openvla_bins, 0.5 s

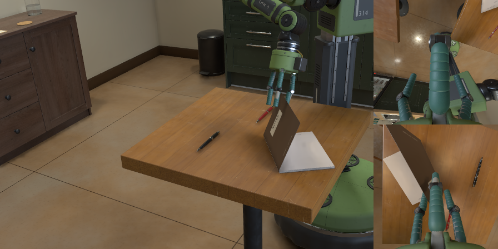R 261 -64 1303, -18 98 9, -96 -15 -23, 44. L 696 -413 1218, 7 89 44, -97 16 -16, 102. Camera 679, -8 -89 -44

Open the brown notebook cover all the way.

76 140 128 106 167 85 142 128 128 128 128 128 128 255
